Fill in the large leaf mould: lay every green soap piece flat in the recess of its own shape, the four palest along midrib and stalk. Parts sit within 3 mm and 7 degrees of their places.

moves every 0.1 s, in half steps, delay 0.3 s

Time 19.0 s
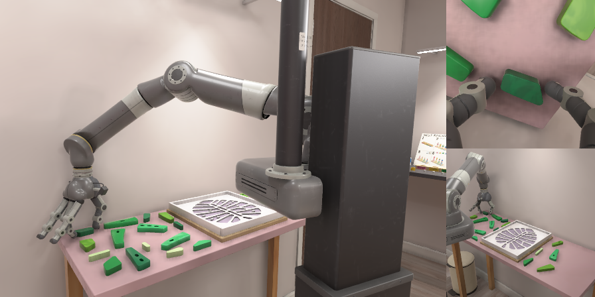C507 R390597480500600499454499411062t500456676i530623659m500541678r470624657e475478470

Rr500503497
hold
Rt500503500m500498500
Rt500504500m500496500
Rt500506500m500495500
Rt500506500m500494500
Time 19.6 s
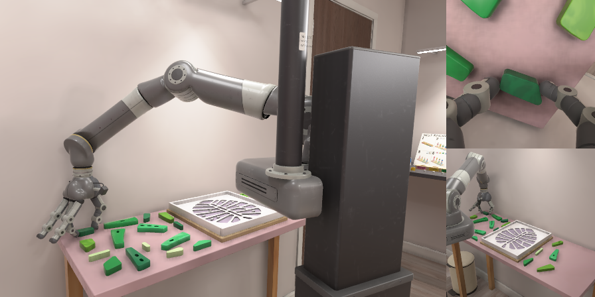C507 R390597480500600499454499411049t500462676i530624657m500534678r470625657e475478470

Rt500506499m500493499
Rm500491498
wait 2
R500490500
R502474501
R504450501500502500500
R512430504500508500500
R533414512500524500500
R561414522498544499500
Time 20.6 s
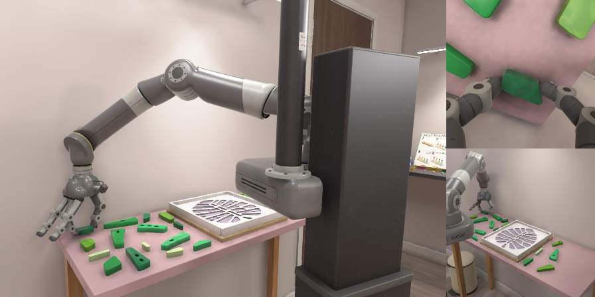C507 R390596480500600499454499411046t500464676i530624657m500534679r470625657e476476470

R591440535498564499500
R611472542498578499500e561412498
R620492546500586497500e558424493
R620496546500588497500
R620498546500586497500
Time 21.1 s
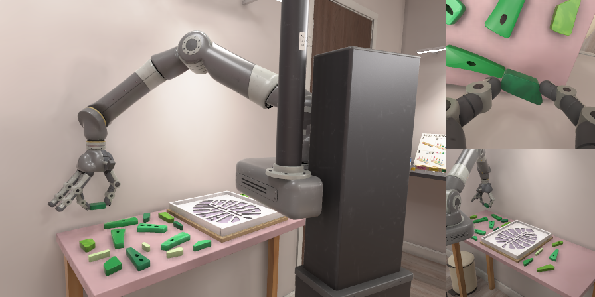C507 R403575484498600499428498430046t500464676i530624657m500534679r470625657e487454471

R621500544498586499500
R621500544498586499500
R618500545500586497500
R619500548501586498500
R619500548501586498500
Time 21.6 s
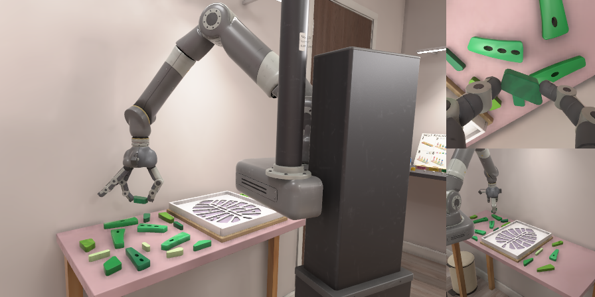C507 R433574496498600500400498498046t500464676i530624657m500534679r470625657e503436469

R620498546498586499500
R618498545498586499500
R617500546500584497500
R617500546500584497500
R619500548501586498500
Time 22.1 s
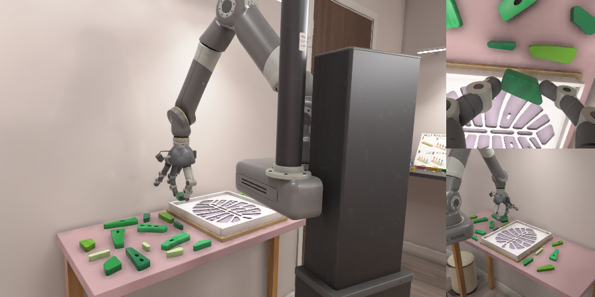C507 R469574510498600501439498579046t500464676i530624657m500534679r470625657e515426468

R620504546501586498500
R611520542500580500500
R597538537500570500500
R570550529501550498500
R544552518500530497500
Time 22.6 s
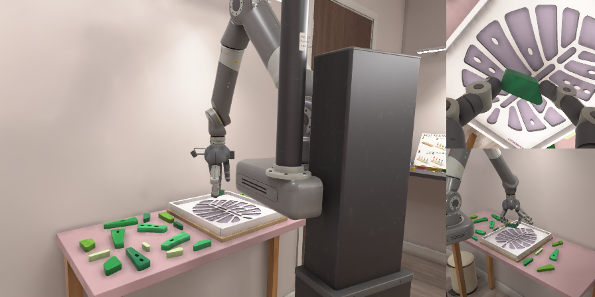C507 R503574523500600501518499598046t500464676i530624657m500534679r470625657e524423471

R520538507501514498500
R504522501
R501508498
R500502500
R499500502500500500500
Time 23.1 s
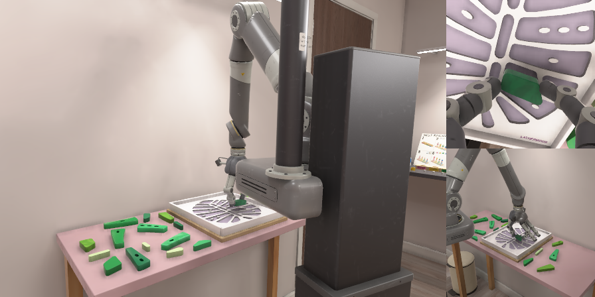C507 R519586529501600501558499582046t500464676i530624657m500534679r470625657e524429483

hold
hold
R500504500
R500508500499500502500
R499512502
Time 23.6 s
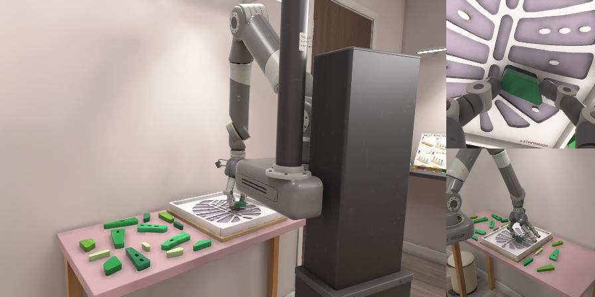C507 R520587529501600501558499582046t500464676i530624657m500534679r470625657e523430483

R499512502
R498508499
R500504500
R501502498
hold
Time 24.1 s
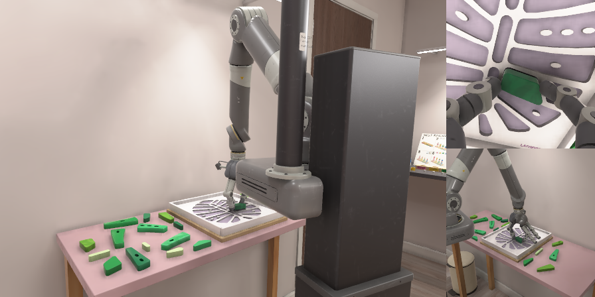C507 R519589529500600500557500582046t500464676i530624657m500534679r470625657e523432486

R500500500
hold
Rt500492500m500505500
Rt500487499m500509500
Rt500483499m500511500
Rt500493500m500506500
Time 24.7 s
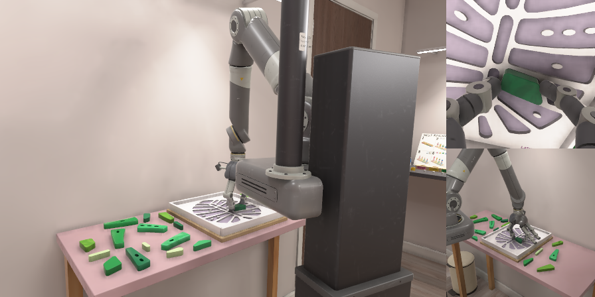C507 R519590529500600501558499582046t500464676i530624657m500534679r470625657e523432486

Rt500503500m500499500
Rt500508500
Rm500496499
Rt500505500
hold
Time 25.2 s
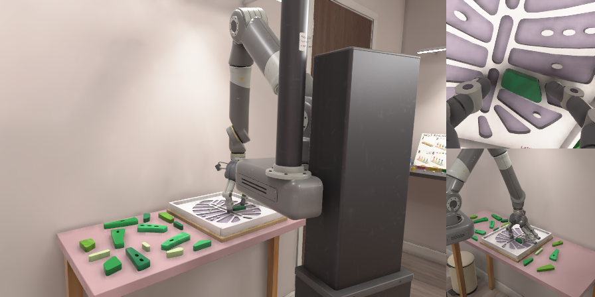C507 R519590529500600501558499582068t500451676i530624657m500543679r470625657e523432486

hold
hold
R500480500t500504500i500500499m500496500r500499500
R500460497t500507500m500494500
R495446486498494499500t500507498i500499500m500490498r500499501
R489446472498484496500t500503500i500503497m500498500r500503497
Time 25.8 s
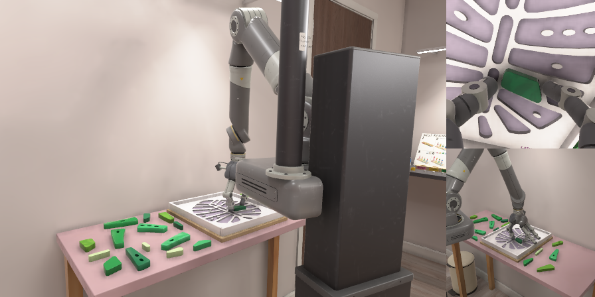C507 R519590529500600501558499582056t500459676i530624657m500538678r470625657e523432486

R476466448498470496500t500505500m500496500
R467490424496458495500
R459500408498450493500m500497501
R456500401499448492500t500508498i500503497m500487497r500502498
R456500398499446492500t500502500i500505495m500499500r500504496
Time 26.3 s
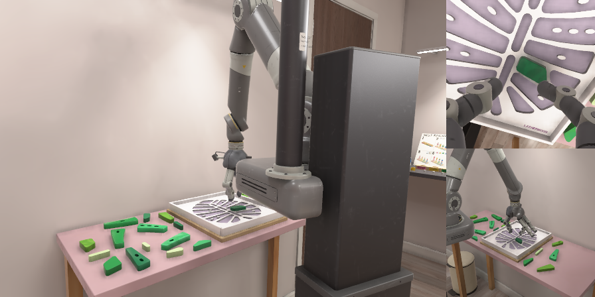C507 R516578523501600500547499588043t500465675i530619662m500532677r470621660e525424474

R456500398499446492500t500508498i500503497m500490497r500503498
R456500398500446493500t500498501i500508493m500505502r500505496
R457500396500446493500
R457500396500446493500i500505496
R457504399502446494500i500502498
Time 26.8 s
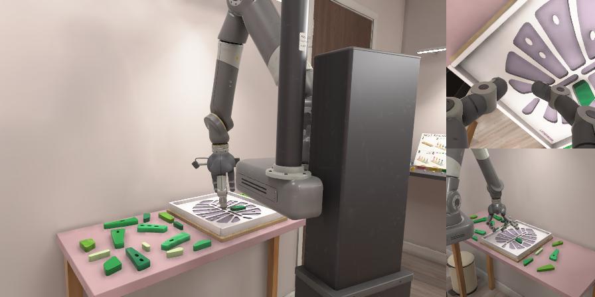C507 R505578496509600502498498600029t500472675i530619662m500524677r470620661e520420458

R460518406502450494500r500502498
R464532414501456496500
R473532438501468498500
R484522464501480498500
R495510484500490500500
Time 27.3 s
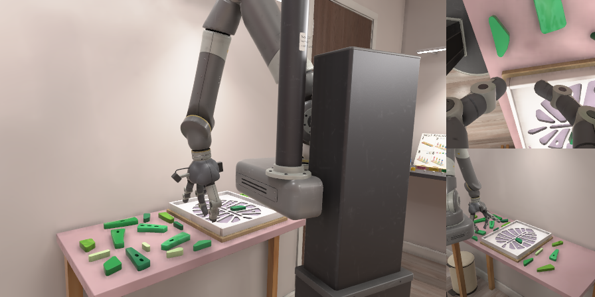C507 R493580468512599510449498586035t500470676i530625657m500528678r470623659e515420440

R498502496
hold
hold
R499520502500502500500
R500542503497504500500
